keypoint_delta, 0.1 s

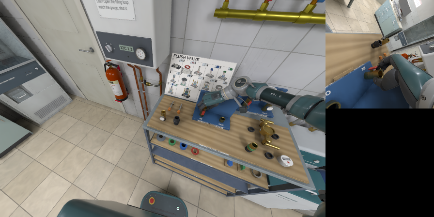R 249 489 427, -3 95 30, -100 -1 -6, 20, tips 18 29 124, 24 65 125, 6 64 125, -10 43 56, -22 42 51. Base. Camera 1447, 0 75 66, 100 0 0

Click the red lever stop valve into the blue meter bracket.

R500499500484499498514499500t499527490i498486496m499488495r500500500l500500500 B500500500
